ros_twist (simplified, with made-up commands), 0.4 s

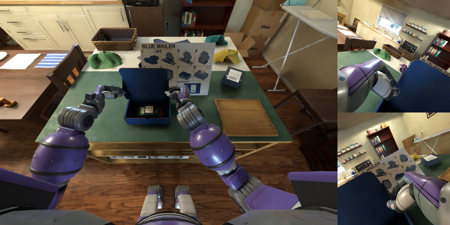R 473 -4 184, 56 66 -50, 76 -65 0, 11, tips 19 33 124, 20 60 125, 5 56 125, -12 54 120. L 471 223 187, 57 -65 -50, -75 -66 -1, 9, tips 17 -33 124, 17 -59 125, 4 -56 124, -12 -52 120. Base. Head 0 57. Camera 100 0 577, 54 0 -84, 0 -100 0

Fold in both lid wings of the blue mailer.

right_twist: {linear: {x: -0.003, y: 0.056, z: 0.007}, angular: {x: 0.00, y: 0.00, z: 0.00}}
right_gripper: {position: 0.044}
right_thumb: {thumb_x: -0.004, thumb_y: -0.028, thumb_z: 0.001}
right_index: {index_x: 0.004, index_y: 0.048, index_z: 0.000}
right_middle: {middle_x: 0.000, middle_y: 0.031, middle_z: 0.000}
right_ring: {ring_x: 0.000, ring_y: 0.036, ring_z: 0.002}
left_twist: {linear: {x: -0.002, y: -0.056, z: 0.004}, angular: {x: 0.00, y: 0.00, z: 0.00}}
left_gripper: {position: 0.042}
left_thumb: {thumb_x: -0.002, thumb_y: 0.030, thumb_z: 0.000}
left_index: {index_x: 0.012, index_y: -0.049, index_z: -0.003}
left_middle: {middle_x: 0.000, middle_y: -0.030, middle_z: 0.002}
left_ring: {ring_x: -0.003, ring_y: -0.037, ring_z: 0.000}
cmd_vel: {linear: {x: 0.000, y: 0.000}, angular: {z: 0.000}}
head: {pan: 0.00, tilt: 0.00}
